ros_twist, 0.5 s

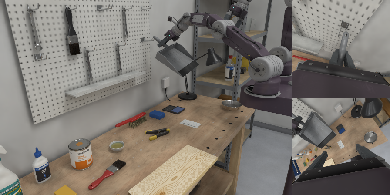R 377 -191 597, 39 17 -91, -29 -91 -29, 110. L 736 13 520, 80 -4 -60, 5 -99 13, 22. Camera -130 1231 710, 60 -72 -35, -78 -63 -3

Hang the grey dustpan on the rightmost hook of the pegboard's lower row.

right_twist: {linear: {x: 0.000, y: 0.000, z: 0.000}, angular: {x: 0.00, y: 0.00, z: 0.00}}
right_gripper: {position: 0.110}
left_twist: {linear: {x: 0.007, y: -0.001, z: -0.014}, angular: {x: 0.01, y: 0.00, z: 0.00}}
left_gripper: {position: 0.000}
